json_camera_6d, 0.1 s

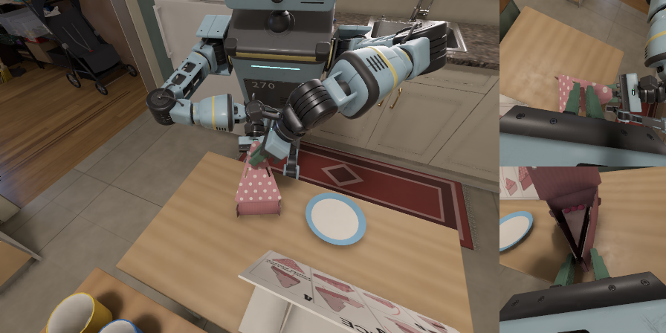R 22 21 755, 3 99 -13, -100 3 1, 30. L 14 -22 583, -52 47 72, 23 -73 64, 12. Base. Camera 609, -3 -66 -75
{"right": {"position": [0.022, 0.021, 0.755], "rotation": [-0.012, -0.129, -0.992, -1.000, 0.027, 0.008], "gripper": 0.030}, "left": {"position": [0.014, -0.022, 0.583], "rotation": [-0.825, -0.493, -0.276, 0.225, -0.735, 0.640], "gripper": 0.012}, "base": [0.000, 0.000, 0.000]}

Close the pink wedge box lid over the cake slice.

{"right": {"position": [0.022, 0.021, 0.755], "rotation": [-0.011, -0.129, -0.992, -1.000, 0.028, 0.008], "gripper": 0.027}, "left": {"position": [0.014, -0.017, 0.622], "rotation": [-0.825, -0.493, -0.276, 0.226, -0.736, 0.638], "gripper": 0.012}, "base": [0.000, 0.000, 0.000]}
